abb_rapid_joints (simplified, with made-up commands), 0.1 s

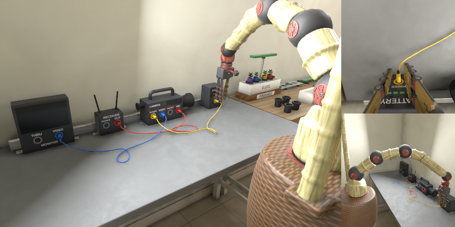R joints 25 50 13 60 1 53 -26, 742 -320 87, 5 0 -100, -1 100 0, 31. Torso joints 286. Base. Camera -187 670 529, 76 -52 -39, -55 -83 2
MoveAbsJ [24.7,50.2,13.1,60.1,1.4,53.5,-26.2], v10, fine, tool0;
g_MoveTo 30.6;
Set_torso [285.9];
Set_base [0.0,0.0,0.0];

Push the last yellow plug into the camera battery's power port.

MoveAbsJ [25.9,42.7,14.5,66.4,1.5,53.9,-27.4], v400, fine, tool0;
g_MoveTo 70.5;
Set_base [0.1,0.0,0.0];
